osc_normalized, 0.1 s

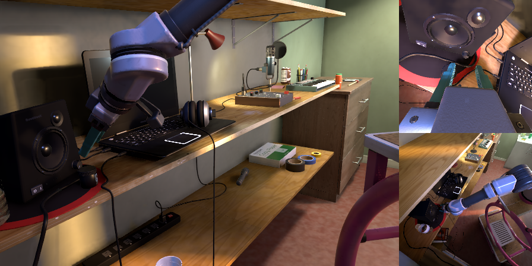R 383 768 1010, 48 52 -70, 87 -36 33, 40. Camera -236 602 1194, 96 -10 -28, -12 -99 -5

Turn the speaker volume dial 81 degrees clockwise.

[0.035, 0.041, -0.048, -0.007, -0.011, 0.000, 0.30]
